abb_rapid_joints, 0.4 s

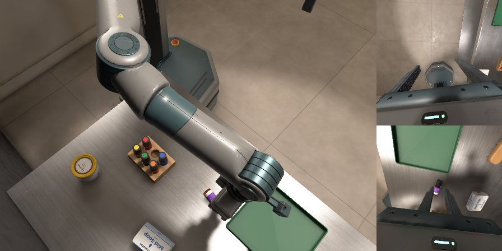R joints 94 52 -105 51 -81 93 6, 647 -605 72, -20 -1 -98, -13 -99 4, 34. L joints 114 3 -91 75 113 -96 73, 598 -79 324, 0 0 -100, 0 -100 0, 128. Torso joints 609. Camera 696 -818 841, -27 40 -88, 83 56 0
T_ROB_R: MoveAbsJ [93.6,51.7,-105.5,50.7,-81.4,92.7,5.7], vmax, fine, tool0;
T_ROB_R: g_MoveTo 34.0;
T_ROB_L: MoveAbsJ [113.9,3.5,-91.5,75.1,113.0,-95.9,72.6], vmax, fine, tool0;
T_ROB_L: g_MoveTo 128.0;
Set_torso [608.9];

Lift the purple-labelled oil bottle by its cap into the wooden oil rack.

T_ROB_R: MoveAbsJ [91.1,50.7,-103.9,45.7,-78.5,90.9,11.3], vmax, fine, tool0;
